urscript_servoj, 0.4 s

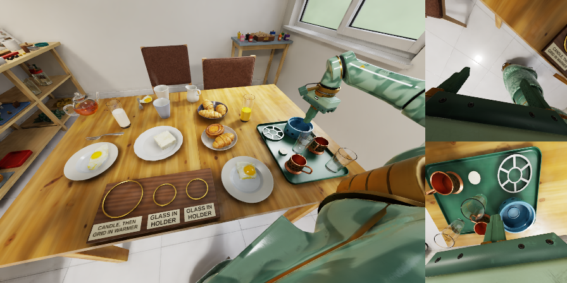R joints 118 99 -104 87 -128 110 -120, 355 -645 143, 1 0 -100, 95 -31 1, 0. L joints 12 122 -11 128 131 -73 50, 366 401 189, -1 0 -100, 0 -100 0, 110. Torso joints 235. Base. Head -34 47. Camera 178 -45 518, 57 -38 -73, -55 -83 0
servoj([2.0542, 1.7348, -1.8169, 1.5125, -2.2297, 1.9159, -2.0868]) # right
rq_move(255) # right
servoj([0.2024, 2.1357, -0.1913, 2.2384, 2.2894, -1.2775, 0.8809]) # left
rq_move(0) # left
set_torso([0.235])
set_base([0.000, 0.000, 0.0000])
set_head([-0.5856, 0.8161])

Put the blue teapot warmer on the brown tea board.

servoj([2.0404, 1.6823, -1.8341, 1.4292, -2.1893, 1.8758, -2.1451]) # right
rq_move(167) # right
servoj([0.2003, 2.1357, -0.1893, 2.2374, 2.2898, -1.2779, 0.8809]) # left
set_base([0.000, 0.000, 0.0001])
